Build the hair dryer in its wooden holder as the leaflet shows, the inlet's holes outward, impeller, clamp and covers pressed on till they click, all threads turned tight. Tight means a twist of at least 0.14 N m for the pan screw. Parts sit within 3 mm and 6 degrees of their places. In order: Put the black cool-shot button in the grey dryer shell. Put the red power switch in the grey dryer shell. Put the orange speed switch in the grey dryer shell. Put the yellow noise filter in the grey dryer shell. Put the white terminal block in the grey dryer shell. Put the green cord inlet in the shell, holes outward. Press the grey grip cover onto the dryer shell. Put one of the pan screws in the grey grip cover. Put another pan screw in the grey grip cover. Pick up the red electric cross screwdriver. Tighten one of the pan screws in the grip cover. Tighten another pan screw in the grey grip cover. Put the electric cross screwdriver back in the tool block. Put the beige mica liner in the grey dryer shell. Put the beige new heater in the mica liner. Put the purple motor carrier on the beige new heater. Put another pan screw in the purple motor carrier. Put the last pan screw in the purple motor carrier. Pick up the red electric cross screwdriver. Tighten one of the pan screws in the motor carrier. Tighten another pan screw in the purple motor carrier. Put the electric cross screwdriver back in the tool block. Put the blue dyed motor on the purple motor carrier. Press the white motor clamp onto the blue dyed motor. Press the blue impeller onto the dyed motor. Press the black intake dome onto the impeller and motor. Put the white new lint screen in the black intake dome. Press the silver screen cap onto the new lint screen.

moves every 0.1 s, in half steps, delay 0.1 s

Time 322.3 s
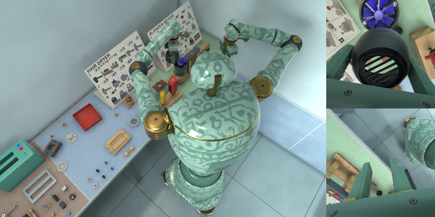C559 R583749478500600501533501406030e651705459 L508752488500600500508500400086e464714431

hold
hold
hold
hold
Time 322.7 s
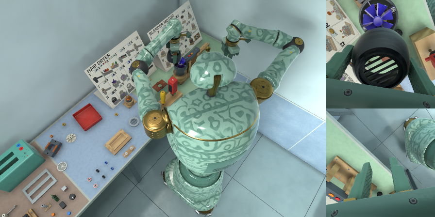C559 R584749478500600501532500405030e653705455 L510752488500600500507500400086e465714433

hold
hold
L511502518
L525506534
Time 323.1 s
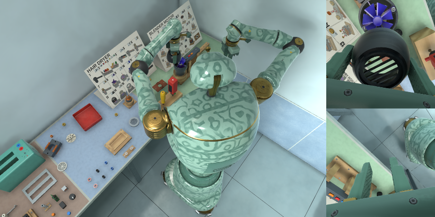C559 R584749477500600501532500405030e653704456 L510752489500600501507501400086e465714433

L532512542
L532516543
L526520539
L522524530
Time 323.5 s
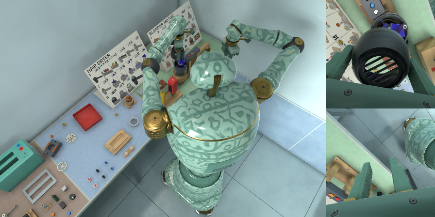C559 R584749477500600501532500405030e653704456 L516755498500600500507500400086e479714436

L512516516
L503506505
hold
hold
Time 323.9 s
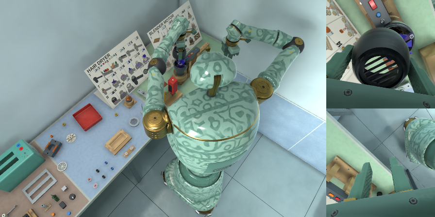C559 R584749477500600501532501405030e653704456 L519759501500600500507500400086e487714436

L507500481
L512506463500502500500
L508516461
L505528468498502500500
